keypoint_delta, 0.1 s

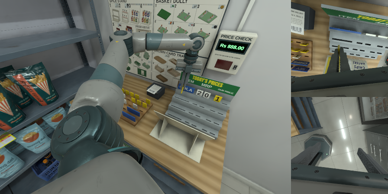R 550 288 -197, 0 100 0, 54 0 -84, 128. L 230 412 574, 0 100 0, 96 0 -26, 5. Base. Head 57 41. Camera 639, 0 65 76, 100 0 0

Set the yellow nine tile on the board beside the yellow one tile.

R500500500500500500500501500 L542490487498500505506500494 B500500500
